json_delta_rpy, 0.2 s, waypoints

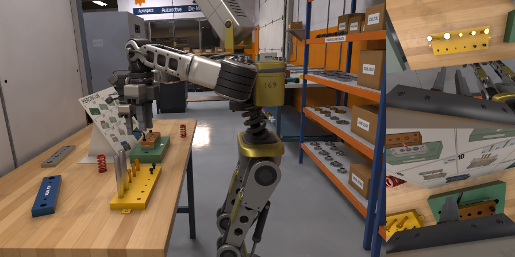R 494 29 969, 0 0 -100, 0 -100 0, 0. L 334 385 1083, 0 0 -100, -34 -94 0, 23. Base. Camera 128 1194 1283, 8 -96 -25, -100 -8 -4

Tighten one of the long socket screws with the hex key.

{"right": {"position": {"x": -3.4, "y": -11.3, "z": 0.0}, "rotation": {"roll": -0.2, "pitch": 0.1, "yaw": -0.1}}, "left": {"position": {"x": 0.1, "y": 0.0, "z": 0.3}}}
